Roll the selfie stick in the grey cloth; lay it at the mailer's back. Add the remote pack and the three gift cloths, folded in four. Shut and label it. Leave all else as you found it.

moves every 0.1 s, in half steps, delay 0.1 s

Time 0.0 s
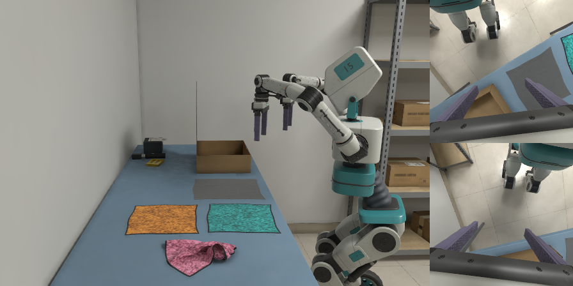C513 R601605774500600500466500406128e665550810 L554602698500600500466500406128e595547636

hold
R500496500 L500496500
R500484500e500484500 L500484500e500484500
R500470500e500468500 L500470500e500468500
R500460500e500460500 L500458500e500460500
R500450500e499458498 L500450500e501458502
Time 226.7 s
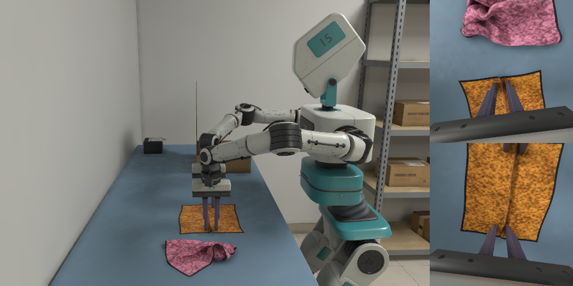C513 R493652606500600500400500493016e532569669 L497652558500600500400500494024e547559509

R501506502500500500503
hold
L499504498
L499504498500500500503
R501506502500500500492 L500504500500500500494
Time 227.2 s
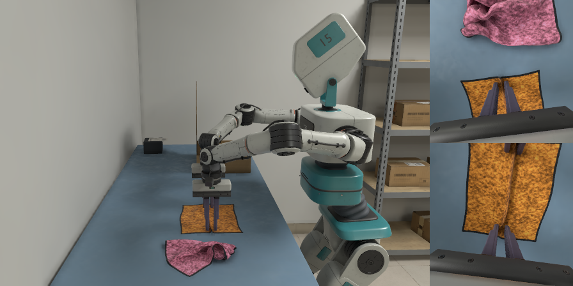C513 R493652606500600500400500493019e532569669 L497652558500600500400500494016e547559509

hold
hold
hold
hold
hold
R501506502500500500495 L499504498499500498496
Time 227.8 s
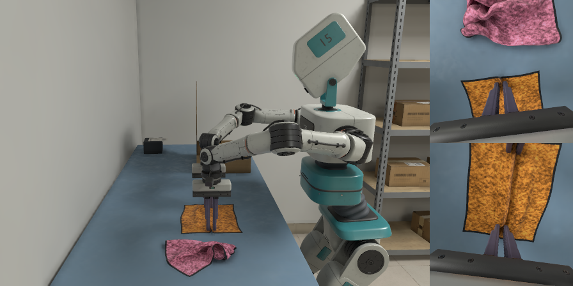C513 R493652606500600500400500493011e532569669 L497652558499600500400499494011e547559509

hold
R501506502501500497497 L502504499500500500497
hold
R501506502500502500500
hold
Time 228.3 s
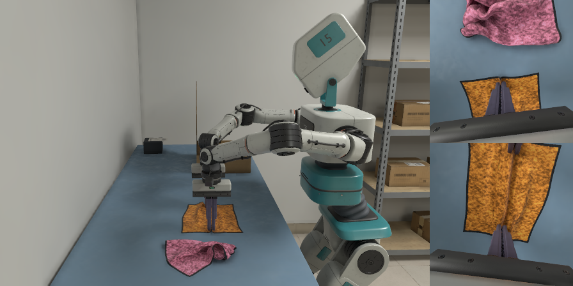C513 R493652606500600500400500493002e532569669 L497652558499600500400499494003e547559509

R501504502
L501502497
R501500502 L501498497
R501496502 L501496497
L500494500
hold
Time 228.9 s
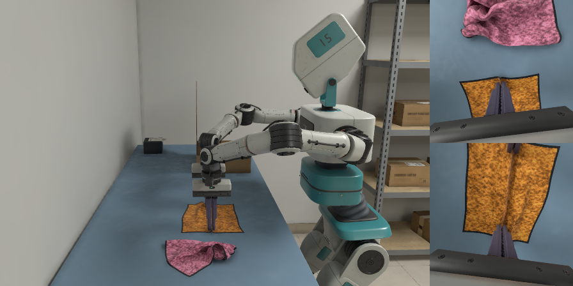C513 R493652606500600499400500494002e532569670 L497651558500600500400500494003e548558509

R500498500
hold
hold
hold
R499490503 L499490498
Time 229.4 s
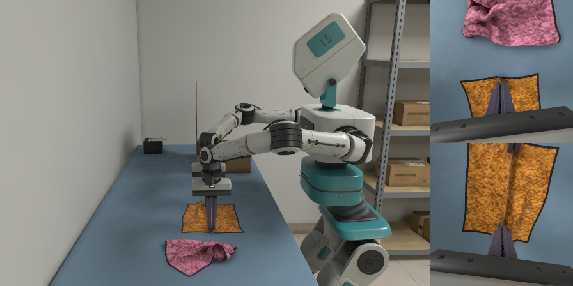C513 R493651606500600500400500494002e532568670 L497651558500600500400500494003e548558509

R499480503 L499480498
R498468501 L497468499
R496460500 L495460498
R494458500 L493456498499502498500
R492458501 L493458498
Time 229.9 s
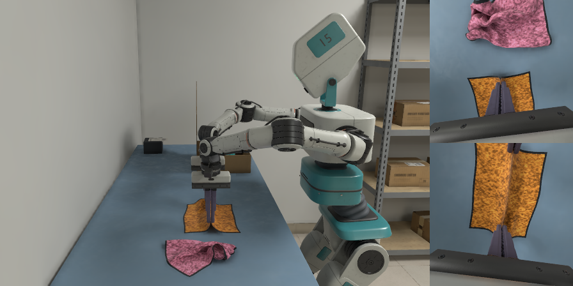C513 R492642606500600499400500494002e532564670 L496642558500600500400500495003e549555508

R490460502502502499500 L491460499
R487460500 L489460500
R485460501 L485458499
R481460501 L480460499
R477462500 L478462498
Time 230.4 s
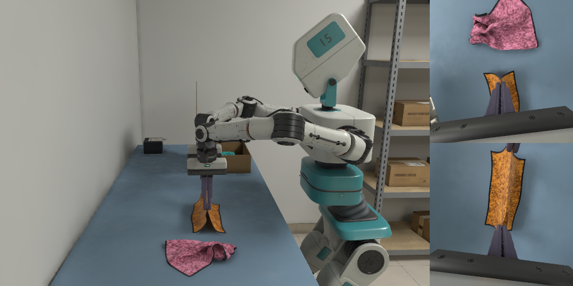C513 R489631606500600500400500495002e533560667 L492630558500600500400500495003e549551510

R477464500 L476464498
R477464500 L476466498
R475466501 L476468498
R474470499 L475470496
R478476499 L478474498
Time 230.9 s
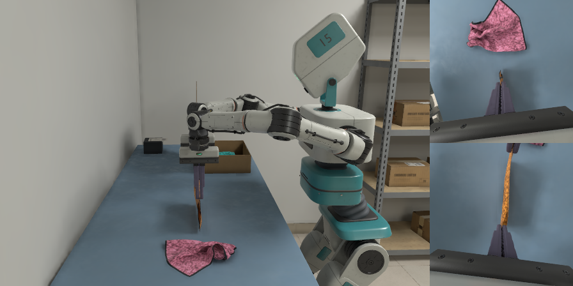C513 R482621606501600500400501495002e534558660 L485621557500600500400500495003e547549515

R492490501 L491490499
R505506502 L506508500
R520520501 L519520499
R529526502 L528526500
R533526503500500500500 L532526501501500502500
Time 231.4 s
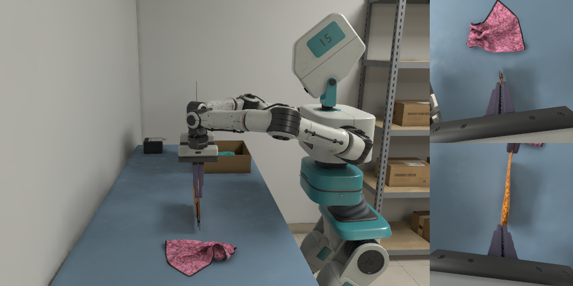C513 R484623606500600500400500495002e534557663 L487623558500600500400500495003e548549514

R533524503499500503500e500490534 L534522500
R533520503e501490532 L534518500501500502500e518494479
R535518502501500502500 L534518500499500503500
R536516504501500502500 L537516501499500503500
R536514504500500504500 L537514501500500504500
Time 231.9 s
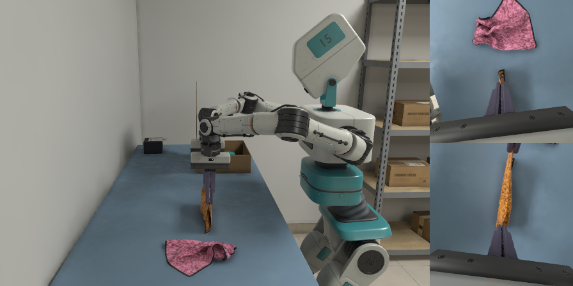C513 R494628607497600500400497495002e534556671 L497628558497600500400497495003e553548507

R537512501500500504500 L536512500500500504500
R537512501501500504500 L536512500500500504500
R535516502501500504500 L534514500500500504500
R533518503500500504500 L532516501500500504500
R531520503500500504500 L530520502500500504500
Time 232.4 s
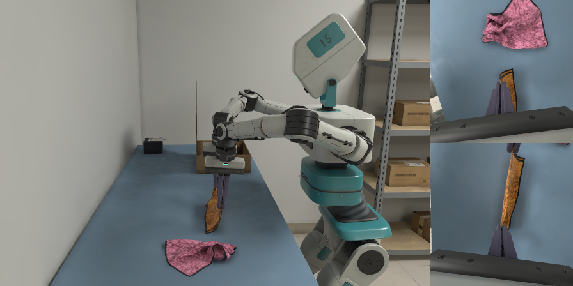C513 R503633607492600499400492495002e535554677 L507632558492600500400492495003e557548501

R531522503501500504500 L530524502
R529526502501500504500 L530526500499500503500
R527526503500500504500 L530526500500500504500
R527526503500500504500 L528526500500500504500
R526528501 L525526499500500504500
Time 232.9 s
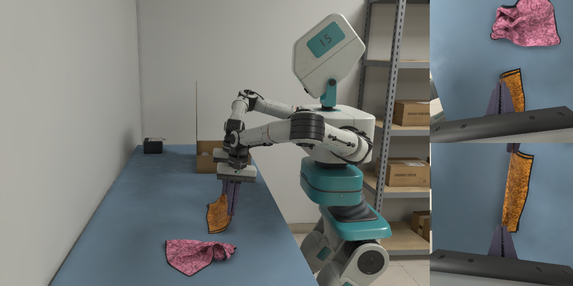C513 R511639607488599499401488495002e535555680 L515639559488599500401488495003e560550497

R524530502501502504500 L523528500
R524528502 L523528500499500503500
R520526501500500504500 L519526499500500504500e500502500
R518526502 L517524500
R513522501 L515522499
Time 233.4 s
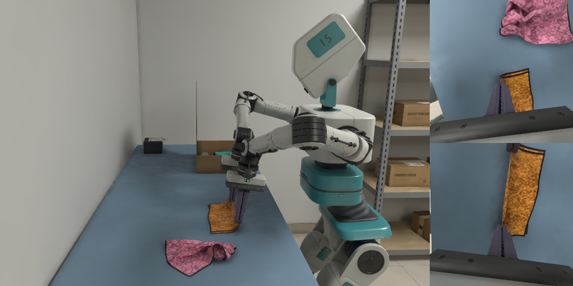C513 R518647608485599499401485495002e534557680 L521647559485599500401485495003e560552496

R511520500 L511522500e496520495
R507516502 L506516500e496524495
R505510502 L504510499e499516496
R503504501 Le499510498
hold
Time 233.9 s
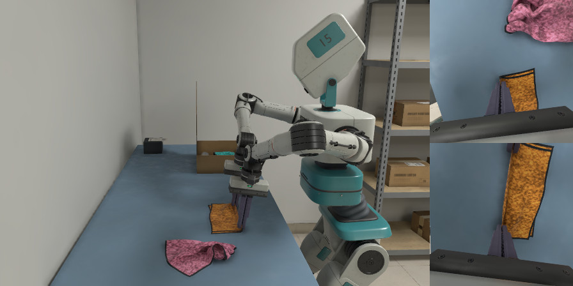C513 R519651608485599499401485495002e534558679 L523650559485599500401485495003e560556495

hold
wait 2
R500502500 L502502499
R501504502500500500512 L502504499498500501512
R503502501502500499500 L502504499499500498500
R503500501501500497524 L502500499500500496524
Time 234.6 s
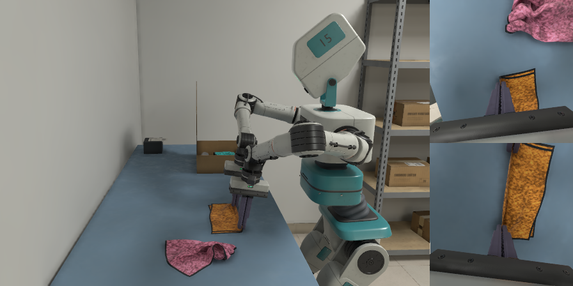C513 R520651608485599499401485495002e534559679 L523651559485599499401485495005e560556495

R502498499500500496500 L504498499
R504498499500500496517 L504498500500500496503
R511498500500500494500 L509498501500500494500
R515498501501500491500 L513498501499500492500
R515496501501500491500 L518496502501500491500
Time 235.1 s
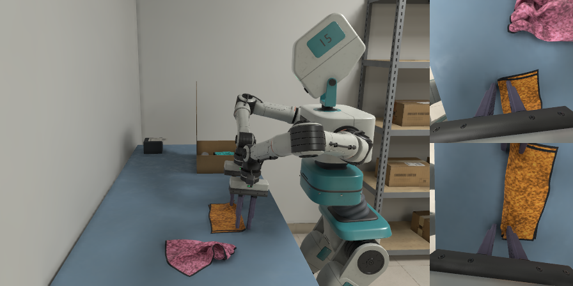C513 R522651608491600500401491495027e534559679 L525650559491600499401491495028e559556495

R517494500501500491500 L517494500501500491500
R515486501499500492500 L515486501501500491500
R511480500499500492500 L511480500499500492500
R506486500 L506486500500500494500
R502496499501500497500
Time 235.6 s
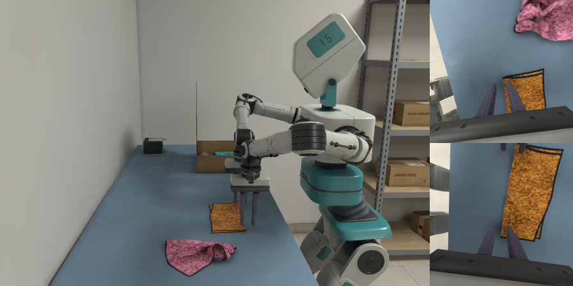C513 R525647608498600499400498495027e534559680 L529647559498600500400498495028e560555495

L500500500
hold
R500498500500500500503 L499498498500500500503
R497486499500506500500 L498484490500508500500
R497474497500512500507 L494468479500516500506
R495468493499520498500e505478496 L491456465499524498500
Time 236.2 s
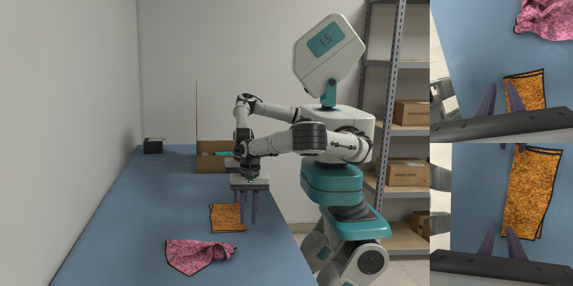C513 R525645608499600500400499498027e534557680 L528644557499600500400499500034e563555493

R492468490499528498509 L485452454499530498500
R491478486501532497500 L481460449499534498500
R490490484499534498500 L478470446499534498505
R489494483500534500500 L474476446500532500500
R489496483500534500505 L471480445500532500500
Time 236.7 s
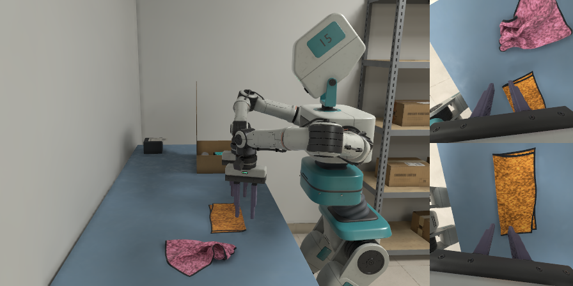C513 R523639604500600500404501526036e535554676 L523634544500600500404500529039e571555486

R489498481500534500500 L468482443498534501500e517500489
R488498479500534500500 L465486445498534501504e512498493
R488496479501534502500 L465488445500532500500
R487498477501534502504 L463490445500532500500
R487500477500534500500 L462492450498534501500
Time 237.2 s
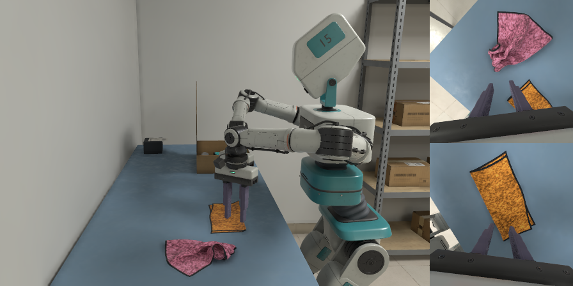C513 R519638599500600500418500557045e535553669 L514629529500600501418500557043e574556484

R490500478500534500500 L464496454498534501505
R491500480498534501500 L463500456498534501500
R488502479498534501505 L463502456500534500500
R488506479500534500500 L461502459500534500500
R491508480500534500500 L460504461499536503503
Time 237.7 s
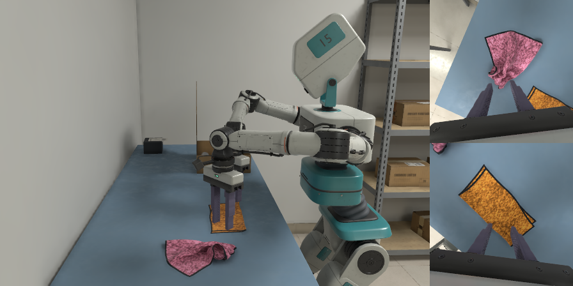C513 R516639593500600500441500581050e535554663 L503629516501600501441500580048e571558485

R489508481500534500500 L461506463499536503500
R489510481500534500504 L459508464498534501500
R488512479500532500500 L457512465500534500500
R488514479500532500500 L455512465501534502504
R490516478501534502500 L456514467499536503500
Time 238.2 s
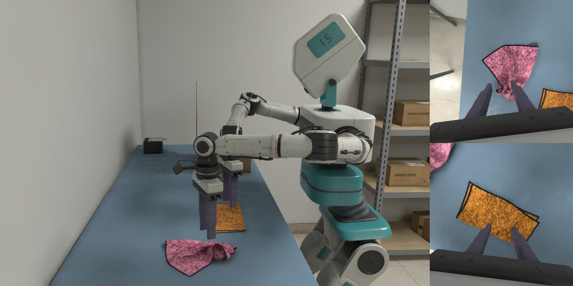C513 R513641587501600500470500595054e535556656 L492631506501600500470500596055e564560490

R491516480501534502503 L457516471498534501500
R490512484498526501500 L466516476500526500500
R494510489498518501500 L476512486501520502500
R498506494500510500500 L486504492
L495500498498502501500
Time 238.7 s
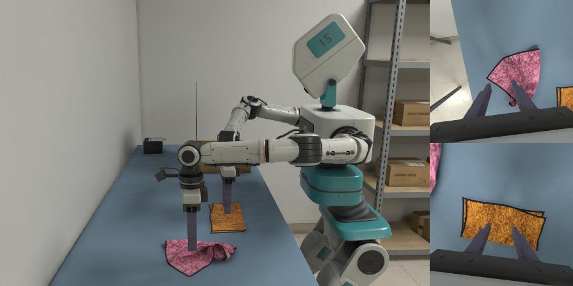C513 R511645583500600500495500600057e536559651 L483635499500600501496499600055e557563495

hold
hold
R501506502
R500514504
R500520504
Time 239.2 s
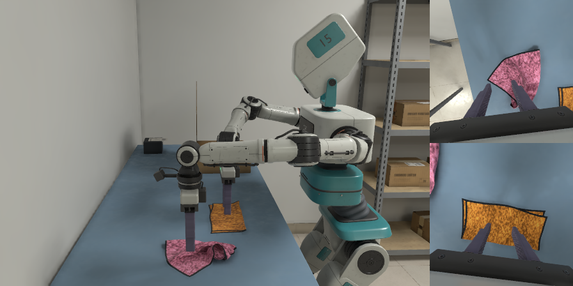C513 R511646583500600500495500600057e535559651 L482635499500600500496500600055e557563495

R500522504
R501522504
R501518502
R501512502
R500510500
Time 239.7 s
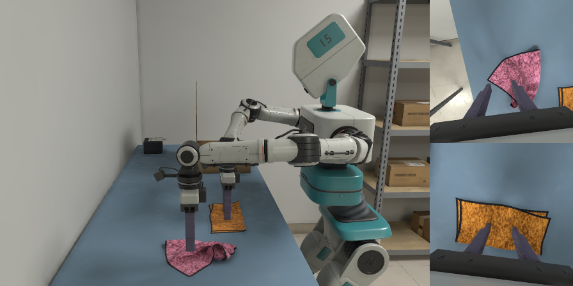C513 R511651584500600500495500600057e535562652 L482635499500600500496500600055e557563495

Re501498497
R500506500
L500502500
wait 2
R500506500500500500492
hold
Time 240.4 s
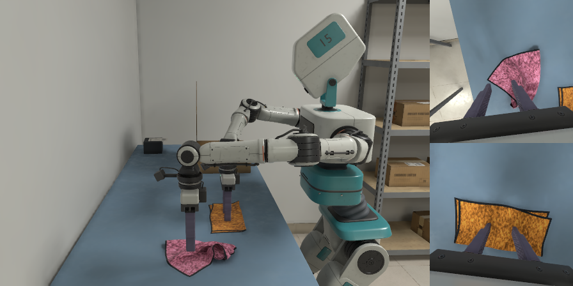C513 R511652584500600500495500600057e535561651 L482635499500600500496500600055e557563495

hold
hold
hold
hold
R500506500500500500492
